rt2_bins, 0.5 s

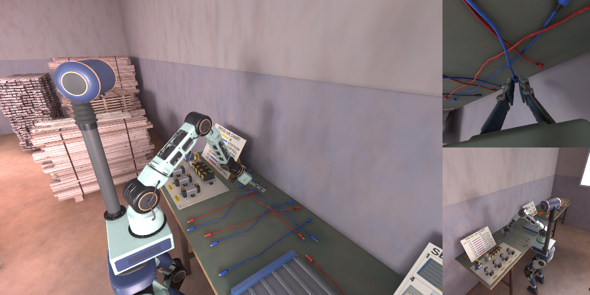R 694 61 58, 67 -32 -67, 44 90 1, 13. Base. Camera -15 -695 818, 45 78 -43, 86 -50 -2

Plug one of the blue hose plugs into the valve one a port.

0 81 168 140 146 163 69 255 128 128 128
